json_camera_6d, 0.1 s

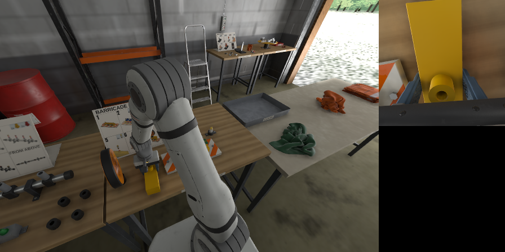R -201 230 732, 0 75 66, -95 20 -23, 60. Base. Camera 1559, 0 -75 -66
{"arm": {"position": [-0.201, 0.230, 0.732], "rotation": [0.304, 0.628, -0.717, -0.953, 0.200, -0.229], "gripper": 0.060}, "base": [0.000, 0.000, 0.000]}

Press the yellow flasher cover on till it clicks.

{"arm": {"position": [-0.201, 0.230, 0.733], "rotation": [0.304, 0.628, -0.716, -0.953, 0.200, -0.229], "gripper": 0.050}, "base": [0.000, 0.000, 0.000]}
